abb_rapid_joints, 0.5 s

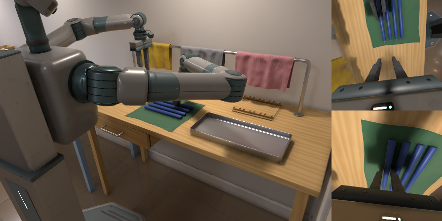R joints 74 48 -79 105 88 -73 -28, 602 -190 817, 5 34 -94, -99 13 0, 28. L joints 100 15 -90 87 -81 93 -26, 625 8 979, 0 0 -100, -99 13 0, 40. Torso joints 628. Base. Camera -428 -751 1419, 75 46 -48, 48 -87 -8
T_ROB_R: MoveAbsJ [73.5,48.1,-79.1,104.8,88.2,-73.3,-28.2], vmax, fine, tool0;
T_ROB_R: g_MoveTo 28.0;
T_ROB_L: MoveAbsJ [99.8,15.0,-89.7,86.8,-80.8,93.3,-25.6], vmax, fine, tool0;
T_ROB_L: g_MoveTo 40.2;
Set_torso [628.5];
Set_base [0.0,0.0,0.0];

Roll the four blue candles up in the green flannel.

T_ROB_R: MoveAbsJ [75.6,49.0,-77.9,105.6,90.3,-75.6,-28.0], vmax, fine, tool0;
T_ROB_L: MoveAbsJ [97.1,11.6,-90.9,83.1,-83.3,90.9,-26.2], vmax, fine, tool0;
T_ROB_L: g_MoveTo 44.2;
